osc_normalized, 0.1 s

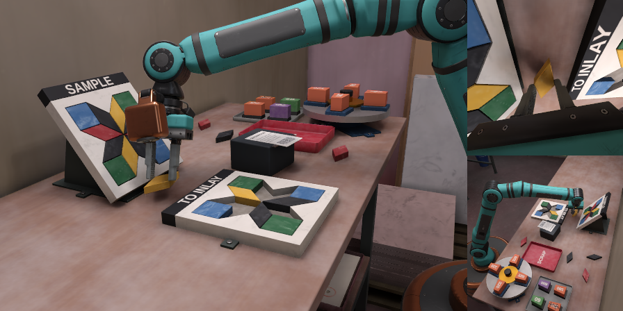R 588 640 52, -19 30 -93, -85 -52 0, 37. Camera -80 1077 367, 68 -65 -34, -70 -71 -3

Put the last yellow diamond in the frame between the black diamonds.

[-0.060, -0.020, 0.040, 0.006, 0.006, -0.113, 0.48]
